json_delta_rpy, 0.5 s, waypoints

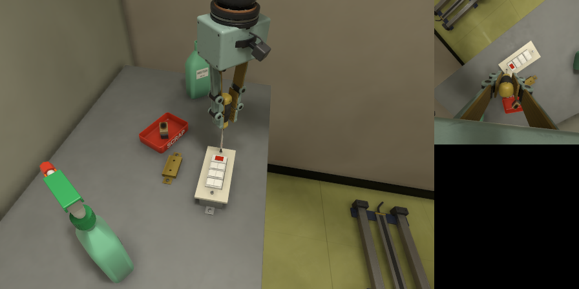R 943 -342 204, -1 0 -100, 69 72 0, 31. Base. Camera 904 151 631, 7 -67 -74, -98 -17 5

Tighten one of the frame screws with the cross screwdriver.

{"arm": {"position": {"x": 2.8, "y": 1.7, "z": -2.1}, "rotation": {"roll": -0.3, "pitch": -0.1, "yaw": -45.1}, "grip": 0.00}, "base": {"forward": 0.0, "left": -0.1, "turn_left": 0.0}}
